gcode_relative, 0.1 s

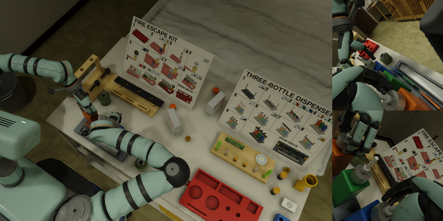R 430 -73 156, -1 -1 -100, 94 34 -1, 37, tips 13 14 105, 20 64 105, 5 65 105. L 430 75 157, 0 1 -100, 13 99 2, 37, tips 13 -15 104, 20 -64 105, 6 -64 105. Base. Camera 159 -490 1192, 38 24 -89, 54 -84 0

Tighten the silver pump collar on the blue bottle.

T1 G91 G1 X0.0 Y0.0 Z0.0 A0.0 B-0.1 C11.8 S38.0
T2 G91 G1 X0.0 Y0.0 Z0.0 A0.1 B0.0 C12.4 S37.7
